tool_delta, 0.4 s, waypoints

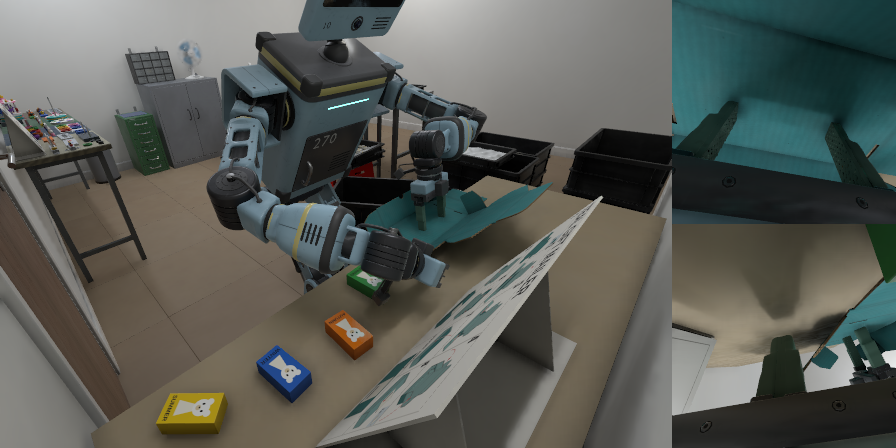R 184 443 558, 57 59 57, -70 0 71, 0. L 244 462 799, 12 98 -13, 71 0 70, 88. Base. Camera 478, -3 50 87, 100 5 0

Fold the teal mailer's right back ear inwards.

R483535543500493500501 L502500508501501500500 B500500500
